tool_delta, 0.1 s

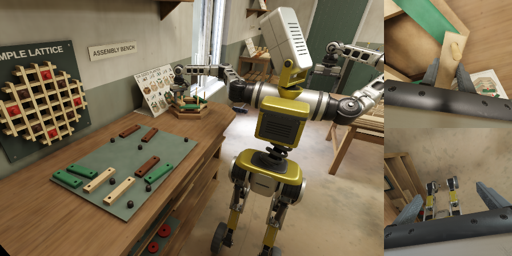R 712 337 1079, 0 100 0, 89 0 -46, 110. L -73 527 1303, 0 100 0, -85 0 -53, 35. Base. Camera 632, 2 49 87, 100 -3 0

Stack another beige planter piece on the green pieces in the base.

R500500500 L500500502500500500512 B500500500
